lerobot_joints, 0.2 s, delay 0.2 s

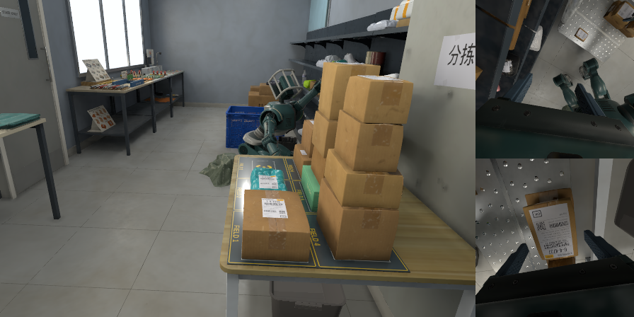R joints 63 63 -111 57 108 -45 -46, 396 -558 305, 1 1 -100, 56 -83 0, 110. L joints 139 4 -111 50 138 -111 3, 459 48 935, -2 2 -100, -68 -74 0, 84. Torso joints 22. Base. Camera 1063 -2306 1307, -50 80 -34, 84 54 3
{"right_j1.pos": 62.7, "right_j2.pos": 63.4, "right_j3.pos": -111.4, "right_j4.pos": 56.9, "right_j5.pos": 108.2, "right_j6.pos": -45.1, "right_j7.pos": -46.1, "right_grip.pos": 100, "left_j1.pos": 139.1, "left_j2.pos": 3.9, "left_j3.pos": -111.5, "left_j4.pos": 50.1, "left_j5.pos": 138.5, "left_j6.pos": -111.4, "left_j7.pos": 2.8, "left_grip.pos": 77, "t1.pos": 22.3, "forward.pos": 0.0, "left.pos": 0.0, "turn_left.pos": 0.0}

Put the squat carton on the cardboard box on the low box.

{"right_j1.pos": 61.0, "right_j2.pos": 61.9, "right_j3.pos": -110.7, "right_j4.pos": 54.8, "right_j5.pos": 109.2, "right_j6.pos": -44.5, "right_j7.pos": -47.0, "right_grip.pos": 100, "left_j1.pos": 139.1, "left_j2.pos": 3.9, "left_j3.pos": -111.5, "left_j4.pos": 50.1, "left_j5.pos": 138.5, "left_j6.pos": -111.4, "left_j7.pos": 2.8, "left_grip.pos": 77, "t1.pos": 22.3, "forward.pos": 0.0, "left.pos": 0.0, "turn_left.pos": 0.0}
